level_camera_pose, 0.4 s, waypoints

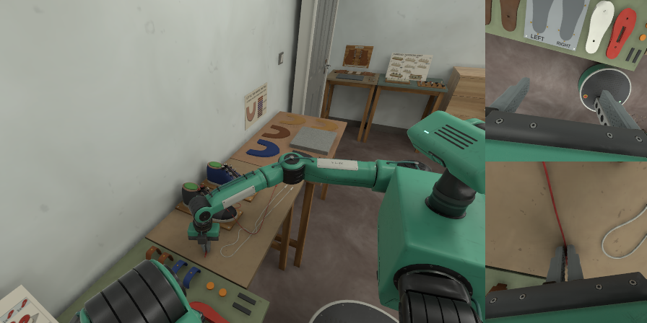R -156 804 623, 0 100 -1, 100 0 -5, 5. L -103 450 117, 0 100 0, 41 0 91, 110. Base. Camera 817, -1 54 84, 100 2 0
R461701406500600499600500495005 L474612279500600500541500591110 B500500500

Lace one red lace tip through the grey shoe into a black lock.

R465690399500600499600500502000
